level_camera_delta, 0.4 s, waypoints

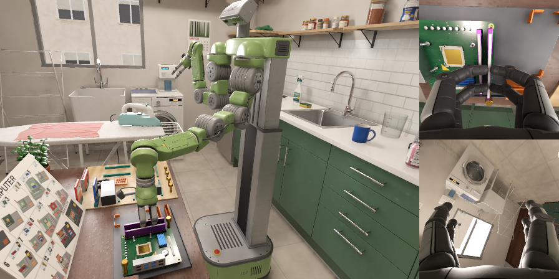R -198 151 1873, -44 62 65, -55 39 -74, 126, tips 18 -74 147, 18 74 147, -18 74 147, -18 -74 147. L -189 564 710, 0 100 -1, -35 0 94, 1, tips 18 8 131, 18 -9 131, -18 -9 131, -18 9 131. Base. Camera 1381, 1 34 94, 100 -4 0

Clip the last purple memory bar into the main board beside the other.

R500500500t500500500i500500500m500500500r500500500 L502507499500499499499t500488491i500519486m500519486r500480486 B500500500
